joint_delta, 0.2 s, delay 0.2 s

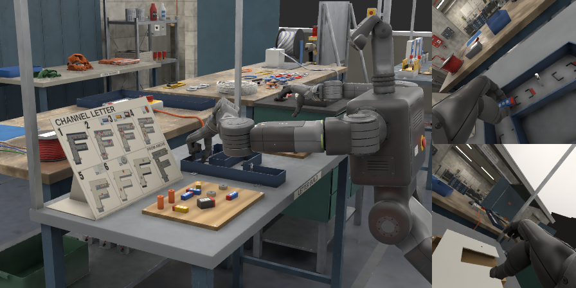R joints 68 88 -56 137 19 -70 80, 490 -395 158, 60 -22 -77, 72 -26 64, 86, tips 15 -4 124, 21 98 125, 4 97 125, -12 98 122, -28 98 106. L joints 92 17 -84 76 50 -74 64, 649 31 17, 3 -1 -100, -100 -1 -3, 3, tips 13 -35 123, 16 -61 124, 7 -45 63, -10 -43 56, -22 -42 51. Torso joints 211. Base. Camera -293 1635 566, 46 -85 -25, -88 -48 1

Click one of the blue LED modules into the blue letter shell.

R499501499500499501501501t500500500i500500500m500500500r500500500l500500500 L494558498579486493512497t502489496i502511496m500500500r500501501l501500500
